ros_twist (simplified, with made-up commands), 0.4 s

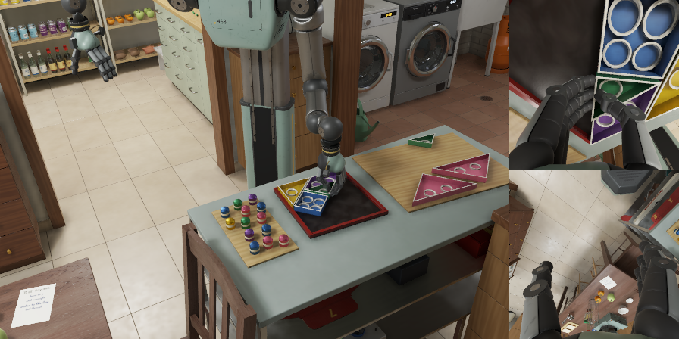R 490 -378 1253, 0 0 -100, 0 100 0, 126, tips 0 -75 145, 23 74 147, 0 74 147, -23 74 147. L 346 420 859, -1 4 -100, 0 -100 -4, 0, tips 0 9 144, 23 -6 146, 0 -6 146, -23 -6 146. Base. Camera 1673 758 1817, -76 -36 -54, -39 92 -6

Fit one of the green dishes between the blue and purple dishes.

right_twist: {linear: {x: 0.000, y: 0.000, z: 0.000}, angular: {x: 0.00, y: 0.00, z: 0.00}}
right_gripper: {position: 0.126}
right_thumb: {thumb_x: 0.000, thumb_y: 0.000, thumb_z: 0.000}
right_index: {index_x: 0.000, index_y: 0.000, index_z: 0.000}
right_middle: {middle_x: 0.000, middle_y: 0.000, middle_z: 0.000}
right_ring: {ring_x: 0.000, ring_y: 0.000, ring_z: 0.000}
left_twist: {linear: {x: 0.003, y: -0.003, z: -0.009}, angular: {x: 0.00, y: 0.00, z: 0.00}}
left_gripper: {position: 0.000}
left_thumb: {thumb_x: 0.000, thumb_y: 0.013, thumb_z: 0.012}
left_index: {index_x: 0.000, index_y: -0.007, index_z: 0.005}
left_middle: {middle_x: 0.000, middle_y: -0.005, middle_z: 0.001}
left_ring: {ring_x: 0.000, ring_y: -0.007, ring_z: 0.004}
cmd_vel: {linear: {x: 0.000, y: 0.000}, angular: {z: 0.000}}
